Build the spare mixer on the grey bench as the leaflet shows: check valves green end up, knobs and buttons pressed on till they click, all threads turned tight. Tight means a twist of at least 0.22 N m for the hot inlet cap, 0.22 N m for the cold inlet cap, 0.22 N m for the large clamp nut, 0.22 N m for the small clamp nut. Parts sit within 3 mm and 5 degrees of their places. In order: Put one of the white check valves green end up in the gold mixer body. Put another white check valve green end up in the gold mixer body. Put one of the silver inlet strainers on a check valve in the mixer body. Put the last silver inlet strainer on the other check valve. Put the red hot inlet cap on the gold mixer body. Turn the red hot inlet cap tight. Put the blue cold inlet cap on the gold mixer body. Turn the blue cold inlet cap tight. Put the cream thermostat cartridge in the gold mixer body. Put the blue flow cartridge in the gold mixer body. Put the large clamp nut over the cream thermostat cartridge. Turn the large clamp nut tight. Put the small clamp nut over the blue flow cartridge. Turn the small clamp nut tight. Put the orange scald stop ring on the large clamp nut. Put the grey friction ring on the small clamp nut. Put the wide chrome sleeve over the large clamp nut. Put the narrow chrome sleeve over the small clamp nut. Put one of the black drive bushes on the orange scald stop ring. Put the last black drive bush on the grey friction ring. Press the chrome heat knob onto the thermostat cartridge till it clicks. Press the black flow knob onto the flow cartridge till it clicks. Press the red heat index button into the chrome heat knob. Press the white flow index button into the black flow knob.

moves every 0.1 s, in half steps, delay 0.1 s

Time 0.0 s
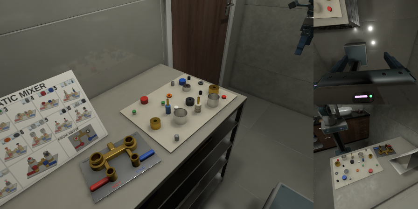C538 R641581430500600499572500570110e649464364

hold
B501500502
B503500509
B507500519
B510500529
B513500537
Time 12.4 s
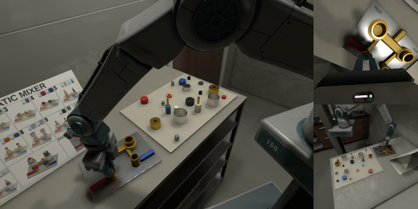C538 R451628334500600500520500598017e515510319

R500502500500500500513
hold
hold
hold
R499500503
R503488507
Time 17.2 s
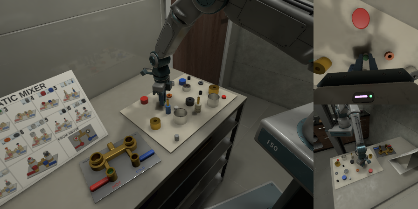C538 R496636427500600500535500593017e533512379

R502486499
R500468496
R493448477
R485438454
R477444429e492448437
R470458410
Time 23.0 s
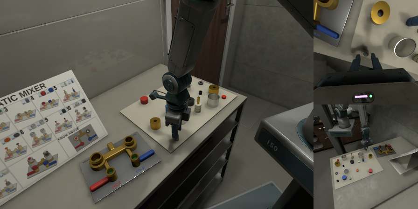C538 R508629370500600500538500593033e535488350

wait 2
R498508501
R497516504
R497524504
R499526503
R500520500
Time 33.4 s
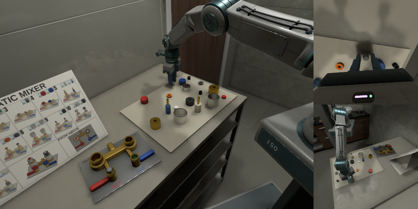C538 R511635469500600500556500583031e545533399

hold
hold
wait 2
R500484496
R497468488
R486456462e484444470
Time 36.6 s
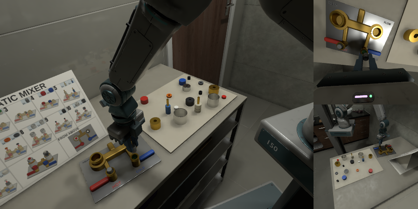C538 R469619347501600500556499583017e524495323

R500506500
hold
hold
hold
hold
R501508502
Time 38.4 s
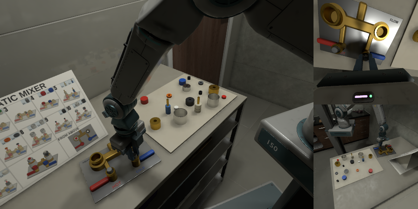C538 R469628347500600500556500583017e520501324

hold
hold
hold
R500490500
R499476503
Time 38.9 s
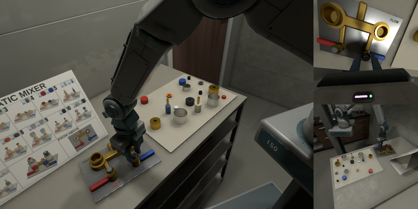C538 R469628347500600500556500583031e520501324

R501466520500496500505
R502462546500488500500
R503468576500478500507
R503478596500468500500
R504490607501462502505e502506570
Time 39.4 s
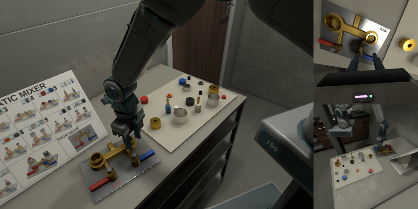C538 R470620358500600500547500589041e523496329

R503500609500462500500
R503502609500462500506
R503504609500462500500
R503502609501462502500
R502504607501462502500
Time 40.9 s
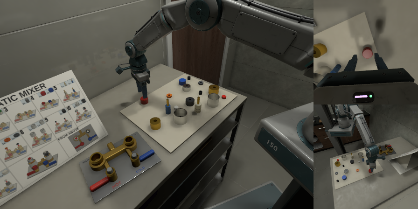C538 R472626434500600500454500589052e530524382

R499510503
R499504498500500500500
hold
hold
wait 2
R501512502
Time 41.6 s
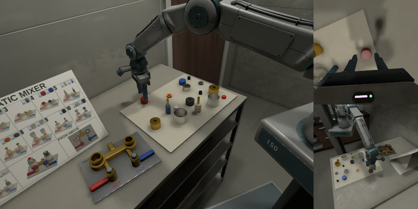C538 R472628434500600500454500589052e530527383

R502528504
R504542503
R501544502
R500534500
R500518500
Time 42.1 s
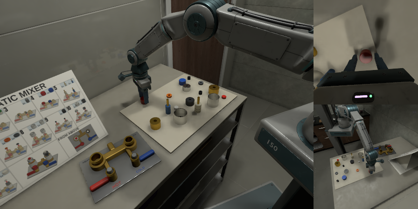C538 R473636435500600500454500589052e529532384

hold
hold
R500500500500500500460
R500500500500500500460
R500500500500500500460
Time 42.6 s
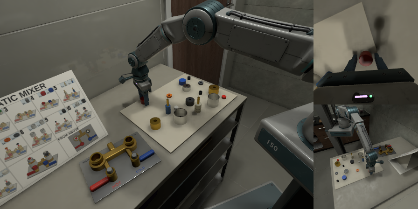C538 R473638435500600500454500589050e529534384

R500500500500500500490
R500500500500500500490
R500500500500500500490
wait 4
R500484496
R498468487500498500500
R491454462500490500500
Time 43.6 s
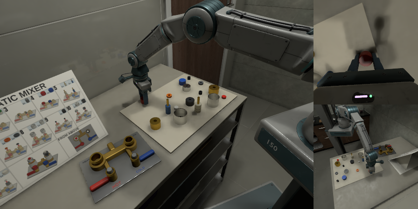C538 R472636434500600500454500589038e529533384

R485454432500480500500
R480460407500470500500
R480470397500464500500
R477478391500462500500
R477482391499460498500
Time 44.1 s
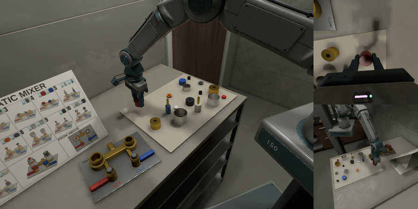C538 R468627414500600500434500576038e528517375

R476484389499460498500
R477484391500460500500
R477484391500460500500
R479484390500462500500
R477484391500462500500
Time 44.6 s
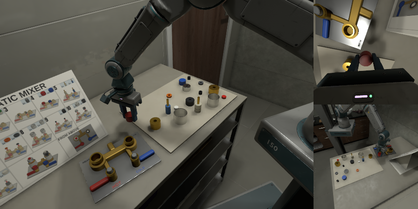C538 R462622385500600500412500547038e525507362

R477484391500460500500
R478484393500460500500
R477484391500460500500
R478486393500462500500e488492448
R479488395500462500500e488496448
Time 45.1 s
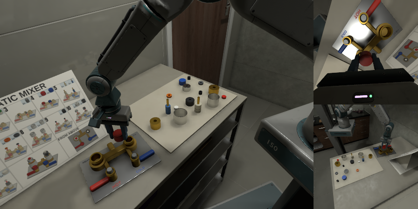C538 R456618357500600500401500513038e523502350

R480494403500462500500
R481498414500466500500
R486512434498476501500
R490524456498486501500
R494524478
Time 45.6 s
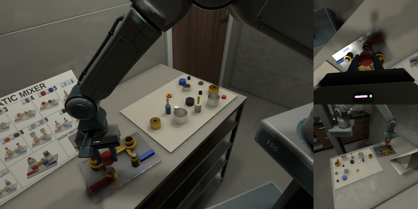C538 R451619335500600500401500485038e520503339

R497516495
R500506500500500500500
hold
hold
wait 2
R502508499
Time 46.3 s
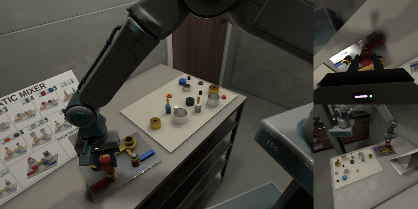C538 R451622334500600500401500483038e518506338

R503518496
R503522496
R502518499
R502514499
R500512500
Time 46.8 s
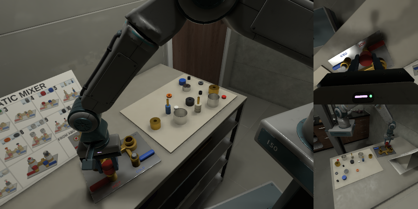C538 R451626333500600500401500483038e517508338

R500514500
R500514500
R500512500
R500510500
hold
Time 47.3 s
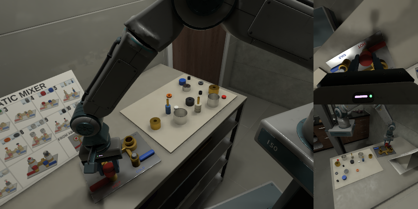C538 R451629333500600500401500483038e516510338

R500502500
hold
hold
R500502500500508500506
R500502500500522500500
R500502500500554500500
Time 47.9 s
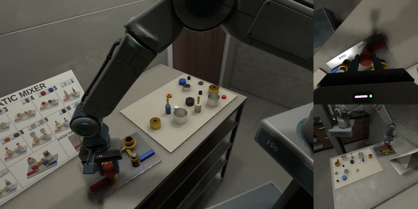C538 R451629333500600500401500487038e516510338

R500502500500586500500
R502504499500602500500
R502504499500606500500
R502504499499608498500
R502504499497608499500
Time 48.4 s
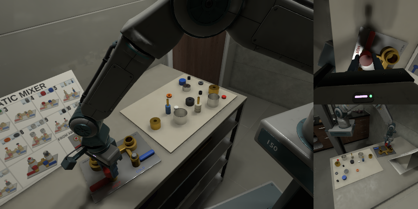C538 R451629333500600500422500562038e516510330

R504504498498606501500
R504504498497606499500
R504504498497608499500
R504504498499608498500
R504504498497606499500
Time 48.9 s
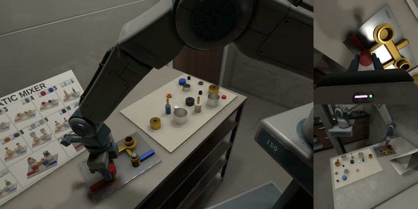C538 R451629334499600501506499600038e515510321

R504504498497606499500
R505504496497608499500
R505504496497608499500
R505504496497606499500e497516461
R503504496497606499500
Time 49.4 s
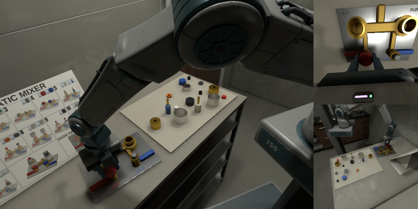C538 R451629334500600501585500552038e515513311

R503504496497606499500
R503504496497608499500
R502504495498608501500
R502504495498606501500
R502504495498606501500
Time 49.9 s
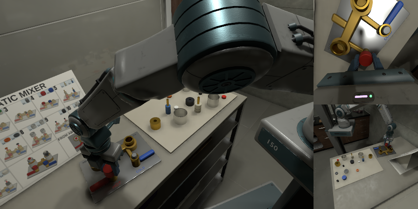C538 R451629334500600501592500460038e515517303

R500504496498606501500
R501504497498608501500
R501504497498600501500e501524473
R501504497498564501500
R501504497498526501500
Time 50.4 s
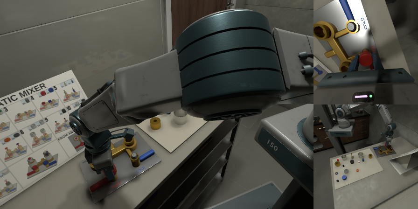C538 R451629334500600501525501403038e515522296

hold
hold
R501504497499492498514
R501504497499478498500
R499502498498442501500
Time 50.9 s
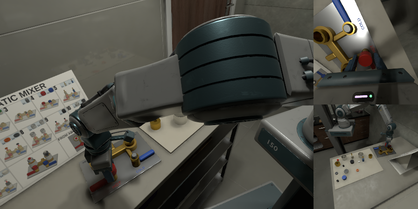C538 R451630333501600501524500403052e515523295

R500498500499410503500
R500498500501392502500
R500500500500388500500
R498498501500388500500
R499498503500388500500
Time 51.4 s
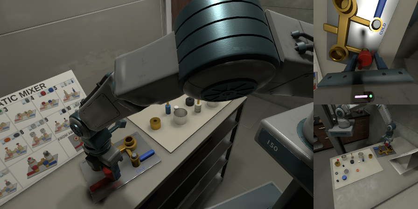C538 R451630333500600500589500454052e515518301

R500498500501388502500e499484527
R499500498501388502500
R502500499502388499500
R500498500502388499500
R500500500500388500500
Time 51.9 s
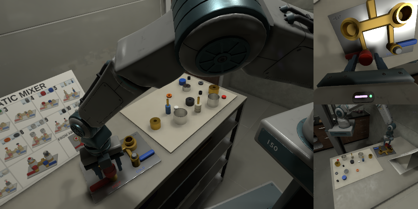C538 R451630333500600500586500551052e515514309

R500500500500388500500
R498498501501388502500
R500498500501388502500
R500500500500390500500
R500500500500390500500
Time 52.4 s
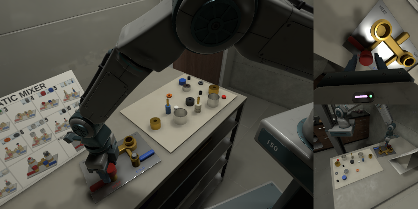C538 R451630333500600500501500600052e515511319

R500500500500388500500
R500500500503388501500
R500500500503388501500
R500500500500388500500
R501498502500388500500
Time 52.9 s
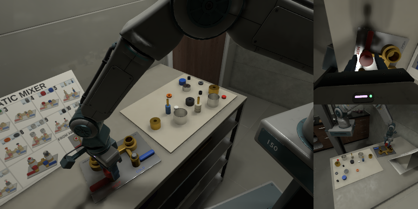C538 R451630333500600500416500554052e515510329

R501500502500388500500
R501500497501388502500e503502530
R500500500501390502500
R500498500502390499500
R500500500502388499500
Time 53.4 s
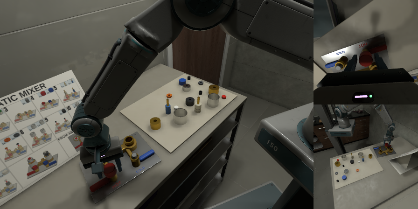C538 R451630333500600500410500457052e516510339

R500500500500388500500
R500500500500396500500
R501500502500434500500
R500500500
R502500499500496500500
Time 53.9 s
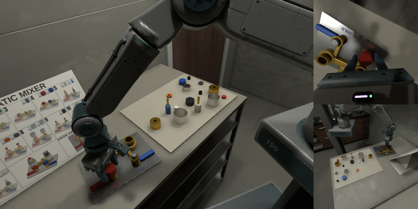C538 R451630333501600500468500405052e517513348

hold
hold
R500500500498508501483
R499500498498522501500
R500500500500558500500
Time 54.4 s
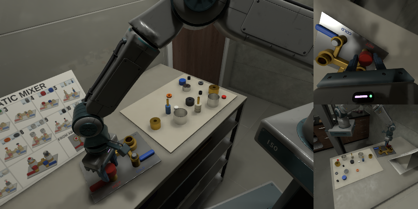C538 R451630333500600499465500406039e517513348

R499500498500592500500
R499500498500608500500
R500500500500612500495
R500500500500612500500
R500500500499612498500
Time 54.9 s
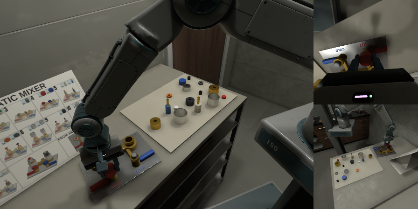C538 R451630333500600500406500465038e516511340

R500500500497612499500
R502500499497612499500
R502500499499612498500
R502500499499612498500
R502500499499612498500
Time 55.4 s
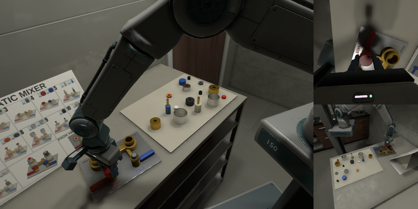C538 R451630333500600500421500561038e515510330

R504500498497612499500
R504500498497612499500
R504500498497612499500e499506456
R504500498497612499500
R504500498497610499500
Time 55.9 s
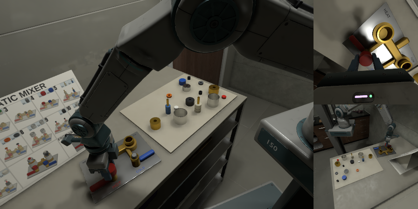C538 R451630334499600501511499599038e515511320

R505500497497610499500
R505500496497612499500
R505500496497612499500
R505500496497612499500
R503502496496612500500
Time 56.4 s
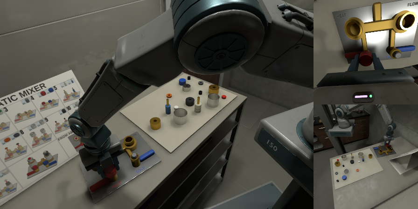C538 R451630334500600501590499544038e515514310

R503502496496612500500
R503502496498612501500
R503502496500612500500
R503502496500612500500
R503502496497612499500
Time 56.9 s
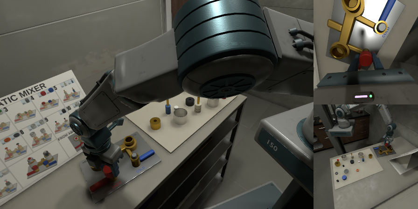C538 R451630334500600500584500446038e515518302

R501502497497612499500
R501502497499604498500e501524471
R501502497499566498500
hold
R501502497500504500500
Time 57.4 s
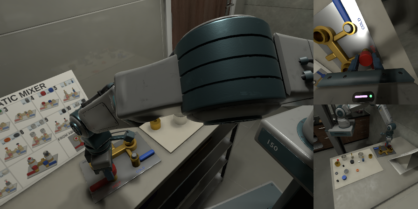C538 R451629334500600500520501402038e515523295

hold
hold
R501500497500490500514
R501500497500476500500
R500500500500442500500
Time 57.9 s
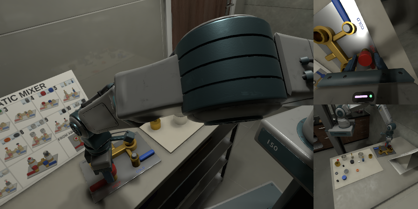C538 R451629333500600500524500403052e515523295

R501502502500410500500
R499500503500392500500
R500500500500388500500
R500498500500388500500e499482527
R500498500501388502500
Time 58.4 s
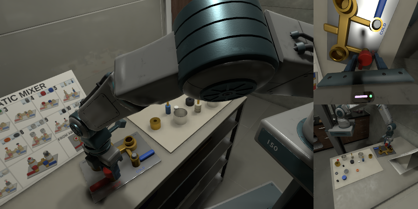C538 R451630333500600500589500454052e515519301

R500500500501388502500
R500498500500388500500
R501500502502388499500
R500498500501388502500
R502500499500388500500
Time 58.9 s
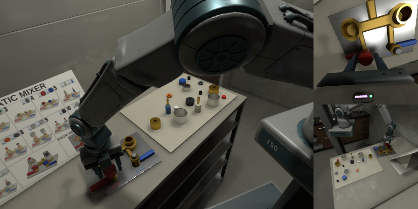C538 R451630333500600500586500551052e515514309

R500500500500388500500
R498500501502388499500
R500498500501388502500
R500498500501388502500
R500500500500388500500e502496532
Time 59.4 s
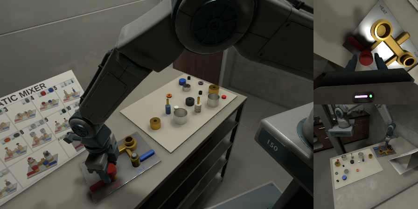C538 R451630333500600500502500600052e515511319

R500500500502390499500
R500500500502390499500
R500498500501388502500
R500500500500388500500
R500500500500388500500
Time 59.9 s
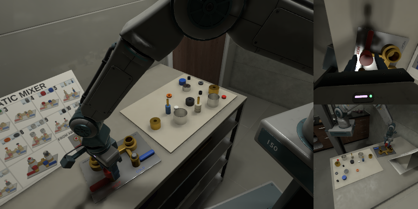C538 R451630333500600500416500554052e515510328

R500500500500388500500
R501500502501388502500
R500500500501390502500
R500500500500390500500
R500498500500388500500
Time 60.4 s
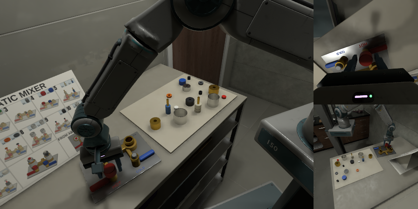C538 R451630333500600500410500457052e516511339

R500500500501388502500
R500500500501396502500
R500500500500434500500
R500498500500474500500
hold
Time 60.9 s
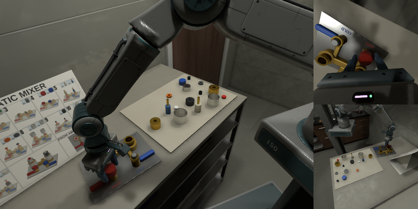C538 R451630333500600500468500405052e517513348

R500500500
R500500500500504500483
R500500500500510500500
R499500498500522500500
R499500498500556500500
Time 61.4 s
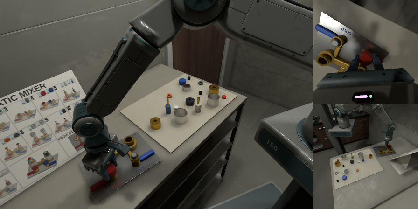C538 R451630333500600500464500407039e517513348

R499500498500590500495
R499500498500608500500
R500500500497612499500
R500500500497612499500e497490457
R502500499498612501500
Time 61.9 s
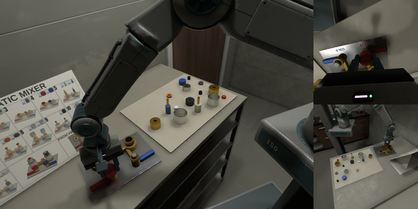C538 R451630333500600500406500465038e516511341

R502500499500612500500
R502500499500612500500
R502500499500612500500
R502500499499612498500
R502500499499612498500
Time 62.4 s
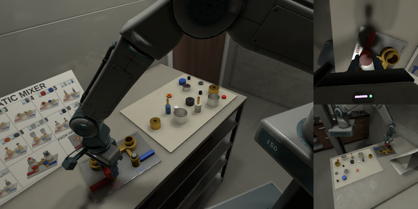C538 R451630333500600500421500561038e515510329

R502500499497612499500
R502500499497612499500
R504500498499612498500
R504500498499612498500
R503500496497612499500
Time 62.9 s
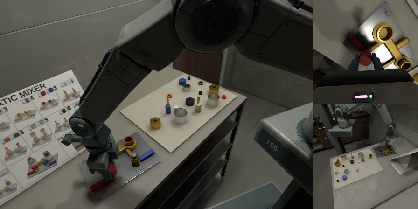C538 R451630334499600501511499599038e515511319

R503502496497612499500
R503502496497612499500
R503502496497612499500
R503502496497612499500
R503502496497612499500
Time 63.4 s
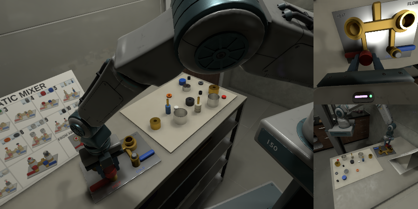C538 R451629334500600501590500543038e515514310

R503502496497612499500
R503502496498610501500
R503502496498610501500e499522465
R503502496497612499500
R501502497499610498500
